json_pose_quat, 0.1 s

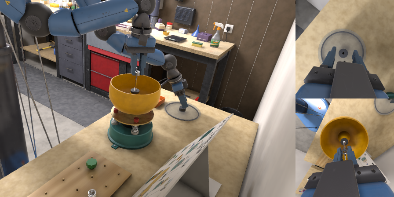R 518 175 283, 1 1 -100, 67 74 2, 20. L 614 502 56, 44 23 -87, 47 -88 0, 54. Camera 904 -464 572, -40 79 -47, 85 51 12
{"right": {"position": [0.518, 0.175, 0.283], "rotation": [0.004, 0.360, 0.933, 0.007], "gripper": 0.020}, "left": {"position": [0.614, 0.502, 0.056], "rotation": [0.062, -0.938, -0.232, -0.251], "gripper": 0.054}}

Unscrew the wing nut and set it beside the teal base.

{"right": {"position": [0.528, 0.158, 0.300], "rotation": [0.031, 0.376, 0.924, 0.058], "gripper": 0.001}, "left": {"rotation": [0.061, -0.938, -0.232, -0.251]}}
